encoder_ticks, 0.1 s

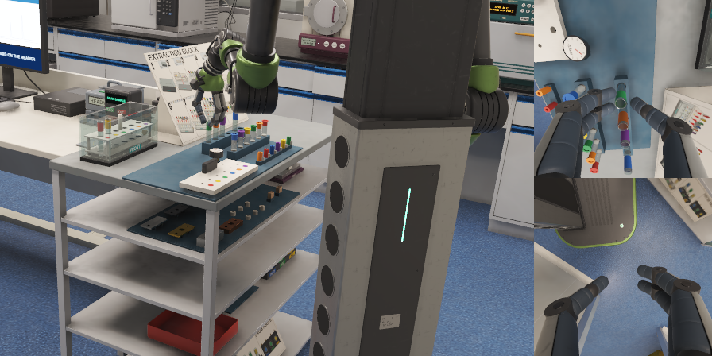R joints 1 -26 85 -1 -99 -1, 151 -224 713, 0 0 -100, 100 0 0, 39, tips 0 -29 145, 12 28 147, -12 28 147. L joints -6 10 95 -26 -75 -138, 580 214 968, 0 0 -100, 81 58 0, 20, tips 0 19 146, 12 -18 147, -12 -18 147. Torso joints 758. Base. Camera -1176 649 1435, 89 -32 -33, -31 -95 7
2058,1751,3012,2040,927,2039,39,0,-29,145,12,28,147,-12,28,147,1978,2164,3130,1750,1194,475,20,0,19,146,12,-18,147,-12,-18,147,758,0,0,2048

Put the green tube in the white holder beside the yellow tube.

2058,1751,3012,2040,927,2039,40,0,-29,146,12,28,147,-12,28,147,1978,2163,3123,1749,1202,480,19,0,19,145,12,-18,147,-12,-18,147,758,0,0,2048
